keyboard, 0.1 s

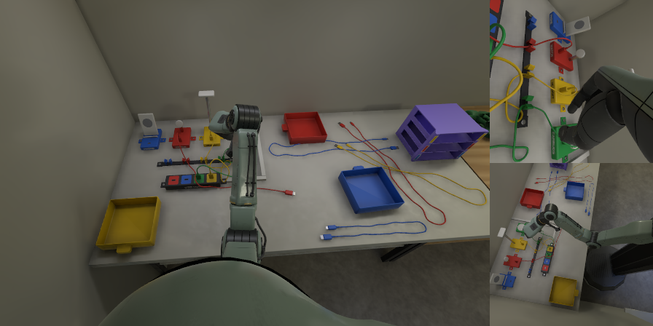R -59 622 616, 23 90 37, -84 -1 55, 14, tips 19 32 148, 20 79 150, 8 52 90, -13 49 80. Base. Head -17 51. Camera 720, 0 78 62, 100 0 0

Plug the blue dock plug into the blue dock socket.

> d20 r5 s5 e2 x1
